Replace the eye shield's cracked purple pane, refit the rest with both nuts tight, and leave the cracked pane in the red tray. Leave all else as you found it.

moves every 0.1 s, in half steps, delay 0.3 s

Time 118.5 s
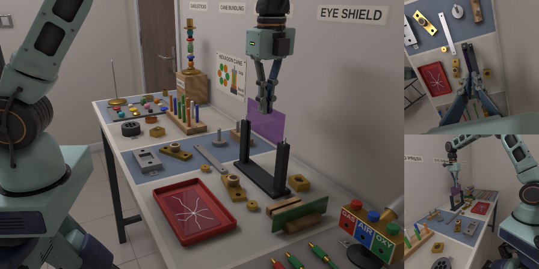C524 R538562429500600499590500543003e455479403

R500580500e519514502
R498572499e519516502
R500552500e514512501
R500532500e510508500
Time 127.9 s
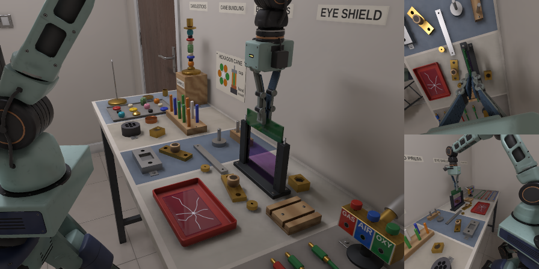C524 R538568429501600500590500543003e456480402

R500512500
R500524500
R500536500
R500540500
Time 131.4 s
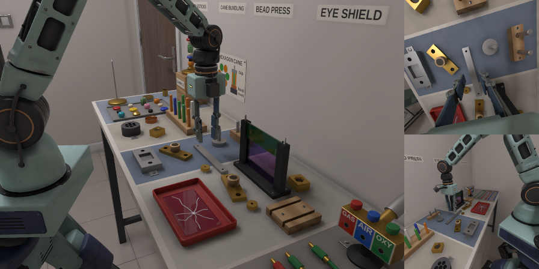C524 R502595461500600499590500543038e448476414

hold
hold
hold
R501510496
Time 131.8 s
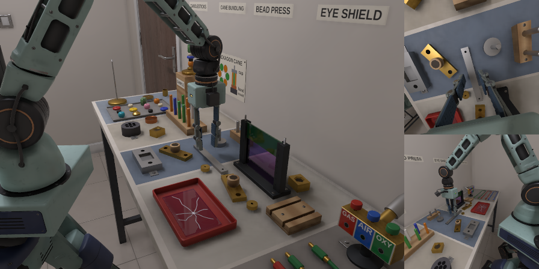C524 R502600461500600500590500543038e450478415

R503518493
R505526491
R505528491
R505526491
R503520493
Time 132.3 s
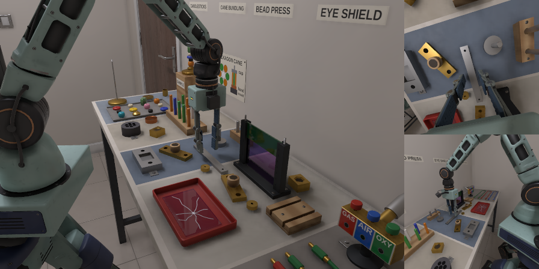C524 R503602460500600500590500543038e450478415

R501512496
hold
hold
R500500500500500500476
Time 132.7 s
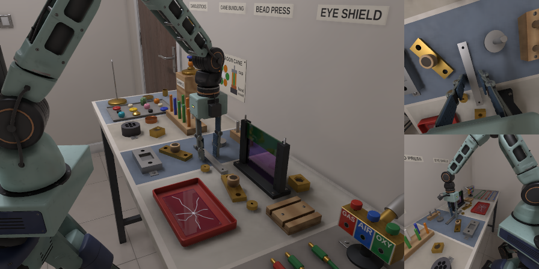C524 R503608458500600500590500543038e453480415

hold
hold
hold
hold
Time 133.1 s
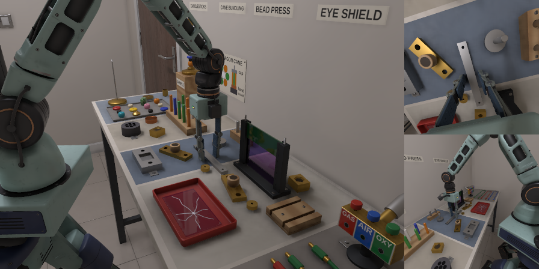C524 R503608458500600500590500543034e453480415

hold
hold
R500500500500500500490
hold
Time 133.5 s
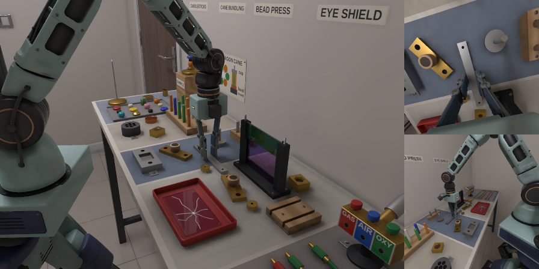C524 R503608458500600500590500543021e454480415

hold
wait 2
R500486500
R500466500
R500434500
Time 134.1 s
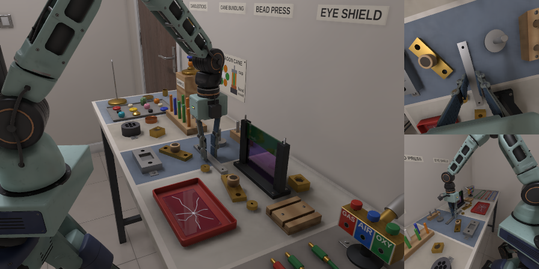C524 R503608458500600500590500543021e454480415

R500406500
R500390500
R500384500
R502382501
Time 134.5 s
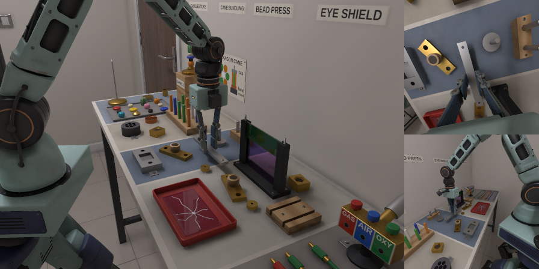C524 R503598458500600500590500543021e450477414

R507386495
R531412474
R562440449
R583472433
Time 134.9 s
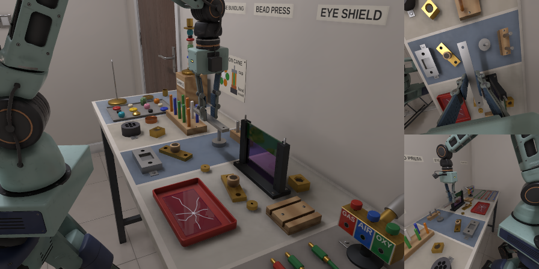C524 R504572458500600500590500543021e439471410

R590494426
R592504425
R590506426e558528480
R577510436
